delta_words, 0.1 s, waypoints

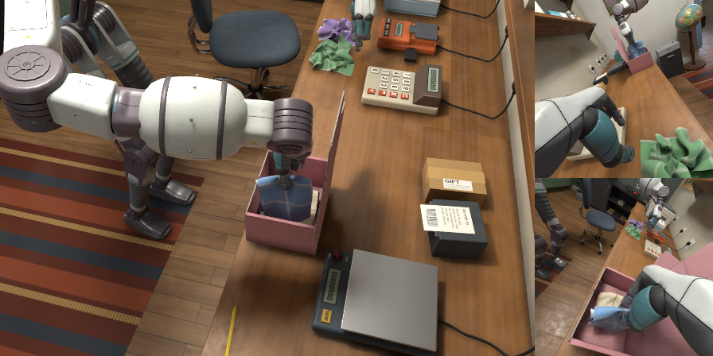R 46 823 722, -9 99 -13, 38 16 91, 0, tips 20 47 153, 27 65 155, 9 56 79. L 287 881 1363, -6 99 -15, -5 15 99, 27, tips 21 -25 153, 22 -91 155, 9 -54 93. Base. Camera 1743, 0 75 66, 100 0 0

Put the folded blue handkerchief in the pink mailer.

R left 3 down 16 near 3 tipnear 4 cw 1 tipleft 3t503518494i501482493m500500500 L right 0 tipaway 0 open 1t500499500i500501500m500500500 B500500500
